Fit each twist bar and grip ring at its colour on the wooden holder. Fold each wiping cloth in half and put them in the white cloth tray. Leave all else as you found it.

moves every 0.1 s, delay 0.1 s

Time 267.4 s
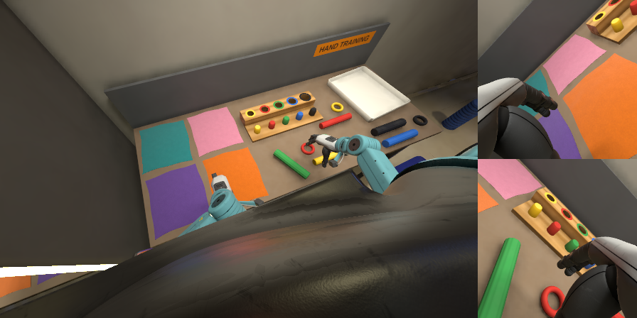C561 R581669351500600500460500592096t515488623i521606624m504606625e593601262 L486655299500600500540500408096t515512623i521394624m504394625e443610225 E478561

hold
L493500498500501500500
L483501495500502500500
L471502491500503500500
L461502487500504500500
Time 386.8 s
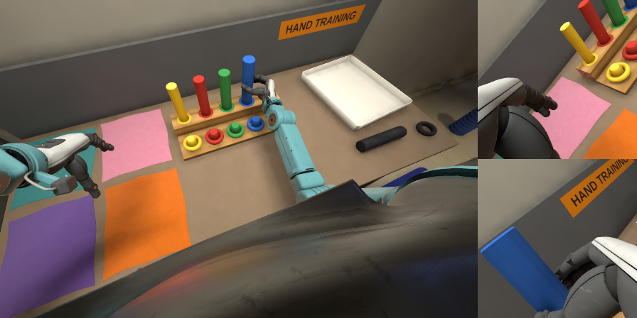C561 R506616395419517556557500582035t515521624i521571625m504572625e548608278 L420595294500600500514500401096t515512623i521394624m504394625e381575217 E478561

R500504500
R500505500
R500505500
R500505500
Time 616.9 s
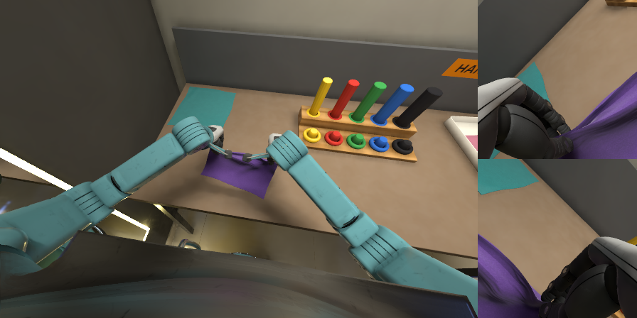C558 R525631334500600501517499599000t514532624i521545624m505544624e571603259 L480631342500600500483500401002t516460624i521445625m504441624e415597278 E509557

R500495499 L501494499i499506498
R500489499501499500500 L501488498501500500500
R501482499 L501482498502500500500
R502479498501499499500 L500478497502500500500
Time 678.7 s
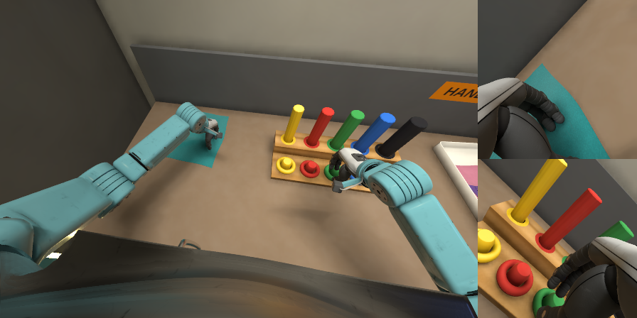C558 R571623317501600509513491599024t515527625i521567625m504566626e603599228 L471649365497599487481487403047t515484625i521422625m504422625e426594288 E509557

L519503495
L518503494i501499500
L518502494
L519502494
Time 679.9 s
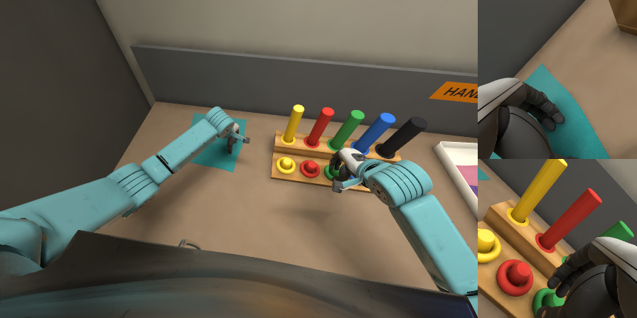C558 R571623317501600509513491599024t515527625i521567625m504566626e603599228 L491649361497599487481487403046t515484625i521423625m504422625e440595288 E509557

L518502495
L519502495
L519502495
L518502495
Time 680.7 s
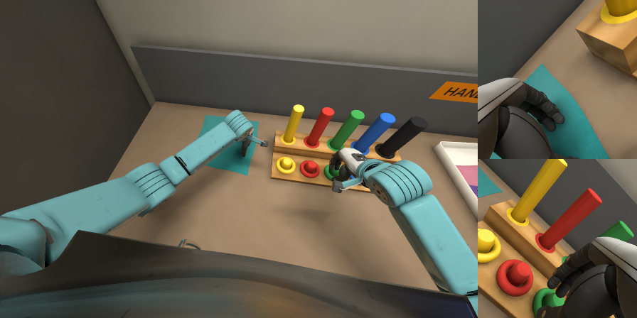C558 R571623317501600509513491599024t515527625i521567625m504566626e603599228 L505649358497599487481487403046t515484625i521423625m504422625e450594289 E509557

L504502498
hold
hold
R491500503t500498500i500502500m500503500 L501493499t500502500i501496500m500498500
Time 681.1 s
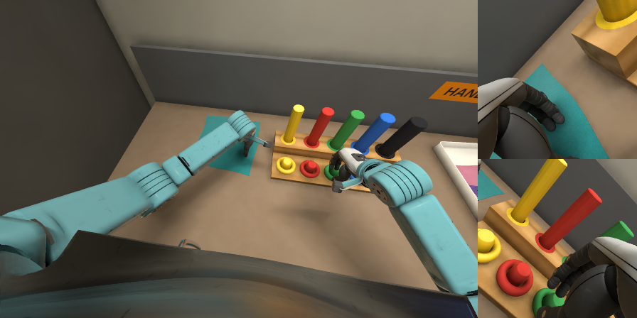C558 R571623317501600509513491599024t515527625i521567625m504566626e603599228 L507649357497599487481487403046t515484625i521423625m504422625e451594289 E509557

R482501506499501500500t500492500i500507500m500508500 L499484500
R473501509t500487500i500512500m500513500 L490477504i500498500
R467502511499501500500 L481477507501500499500i499500500
R464502512498501500500 L473486510502500499500i499501500
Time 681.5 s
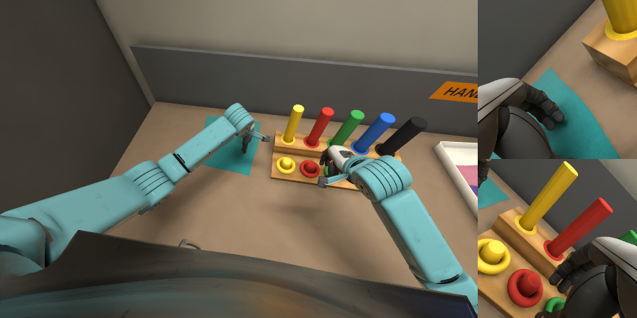C558 R563624320501600508514492599042t515519625i521575625m504576626e598602233 L504642358497599487481487403050t515486625i522419625m504420625e449594289 E509557

R463502512498501500500 L467496512503500499500
R463501512499501500500 L465500513503500499500
R463502512499501501500 L465501513503500499500
R464502512498501501500 L464501513503500500500
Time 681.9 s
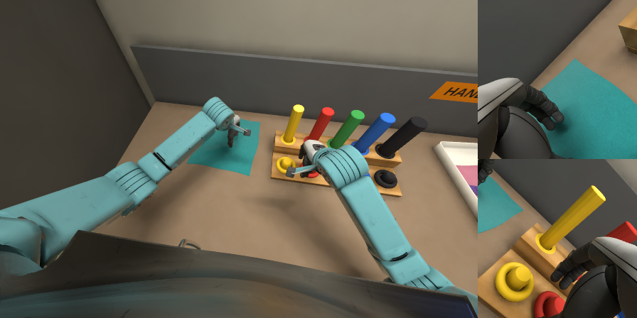C558 R547625325501600506515494599050t515514625i521579625m504579626e585606243 L490640363499600492481492402050t515486625i521420625m504420625e439595289 E509557

R464502512498501500500e473500523 L465501513504500499500
R463501512499501500500e481495526 L465501514504500499500
R464502513499501500500e482493526 L465501513503500499500
R467504517499501500500e477494523 L468501512503500499500
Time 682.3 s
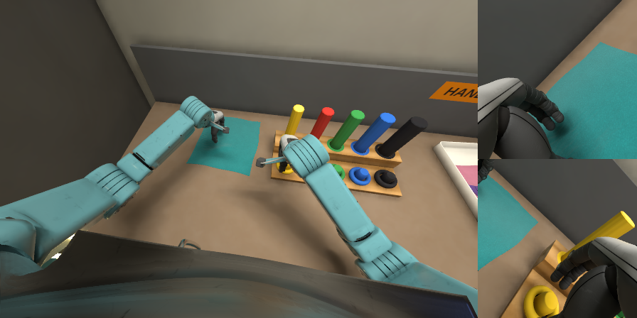C558 R531625329501600503517497598050t515514625i521579625m504579626e574606252 L475640369500600497480497402050t515486625i521420625m504420625e428595287 E509557

R469506521499501501500e473494520 L472501510
R475508526e476492520 L478501508502499500500
R481510530 L484500506
R486512532 L492500503501500500500
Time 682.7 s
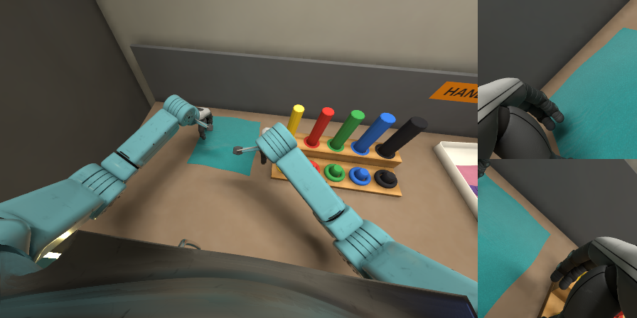C558 R519628339501600501518499598050t515514625i521579625m504579626e563603262 L464641372500600500481500402050t515486625i521420625m504420625e421593287 E509557

R488512534e488484523
R489513534e494479528 L500500500
R489513534e495475530
R491513531e492476527
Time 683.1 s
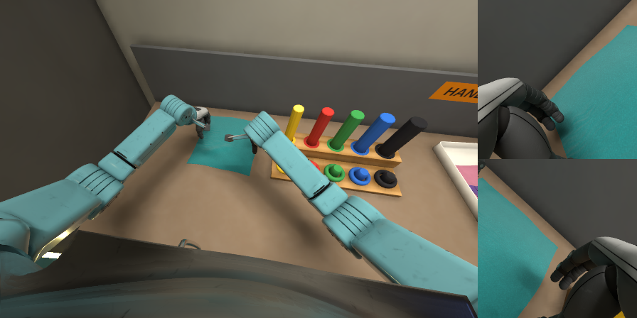C558 R514633351501600501518499598050t515514625i521579625m504579626e557596272 L463641373501600501481501402050t515486625i521420625m504420625e420593286 E509557

R493512527e490479522
R496511519e492484515
R499510512e495490509
R501506506
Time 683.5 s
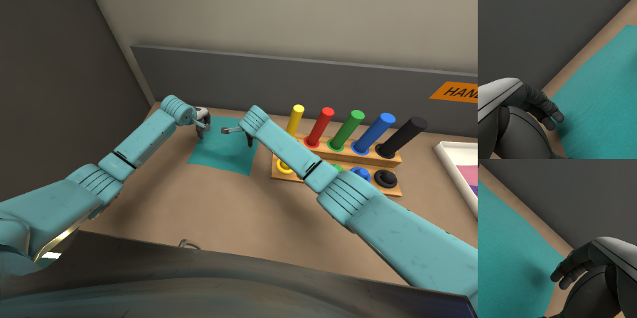C558 R510639363501600501518499598050t515514625i521579625m504579626e553587281 L463641373501600501481501402050t515486625i521420625m504420625e420593286 E509557

hold
hold
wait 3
R501501500
hold
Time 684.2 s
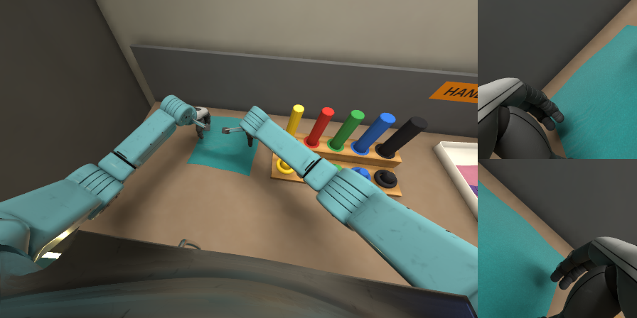C558 R510640364500600502518498598050t515514625i521579625m504579626e553586282 L463641373501600501481501402050t515486625i521420625m504420625e420593286 E509557

R501500500
hold
hold
hold
R500509500e498498502 L500509500
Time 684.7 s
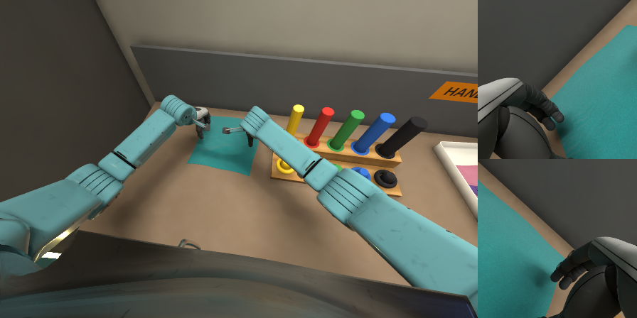C558 R511640364500600502518498598050t515514625i521579625m504579626e553586282 L463641373501600501481501402050t515486625i521420625m504420625e420593286 E509557

R500519501e497495504 L499517501
R499522501e496495504 L499521501501499500500
R499520501500501500500e493495504 L499519501
R500512500 L499512500
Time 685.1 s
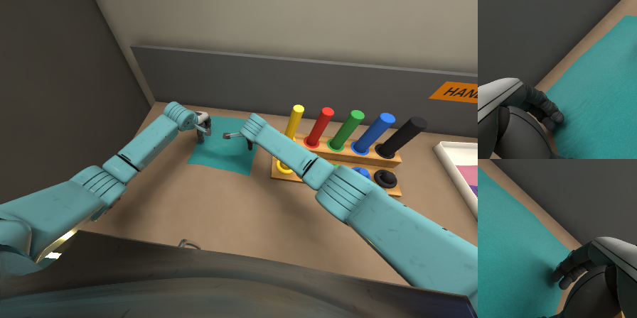C558 R511647364500600502518498598050t515514625i521579625m504579626e552584283 L462647373501600501482501402050t515486625i521420625m504420625e422594286 E509557

R500504500
hold
hold
L500501500
R500501500
